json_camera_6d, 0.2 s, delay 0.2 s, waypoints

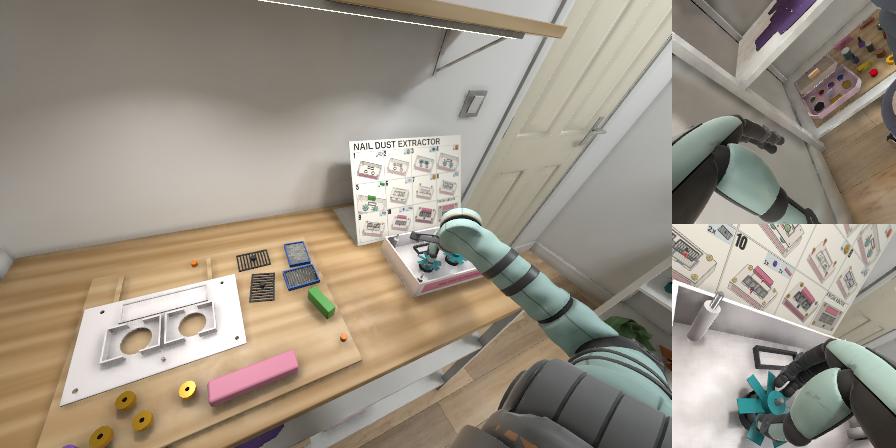R 256 91 688, -11 76 63, 41 -55 73, 30, tips 13 18 104, 17 61 105, 3 60 105. L -350 826 292, -11 77 63, 59 56 -58, 81, tips 13 10 103, 18 -89 104, 3 -89 105. Base. Head -37 31. Camera 1325, 11 -77 -63
{"right": {"position": [0.256, 0.091, 0.688], "rotation": [-0.906, -0.342, 0.249, 0.407, -0.546, 0.732], "gripper": 0.030, "thumb": [0.013, 0.018, 0.104], "index": [0.017, 0.061, 0.105], "middle": [0.003, 0.060, 0.105]}, "left": {"position": [-0.350, 0.826, 0.292], "rotation": [0.799, -0.308, 0.516, 0.591, 0.561, -0.579], "gripper": 0.081, "thumb": [0.013, 0.010, 0.103], "index": [0.018, -0.089, 0.104], "middle": [0.003, -0.089, 0.105]}, "base": [0.000, 0.000, 0.000], "head": [-0.645, 0.542]}

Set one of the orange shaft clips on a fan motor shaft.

{"right": {"position": [0.256, 0.089, 0.687], "rotation": [-0.906, -0.342, 0.249, 0.407, -0.546, 0.732], "gripper": 0.031, "thumb": [0.013, 0.018, 0.104], "index": [0.017, 0.061, 0.105], "middle": [0.003, 0.062, 0.105]}, "left": {"position": [-0.351, 0.827, 0.292], "rotation": [0.800, -0.311, 0.513, 0.591, 0.562, -0.579], "gripper": 0.081, "thumb": [0.013, 0.010, 0.103], "index": [0.018, -0.089, 0.104], "middle": [0.003, -0.089, 0.105]}, "base": [0.000, 0.000, 0.001], "head": [-0.644, 0.542]}
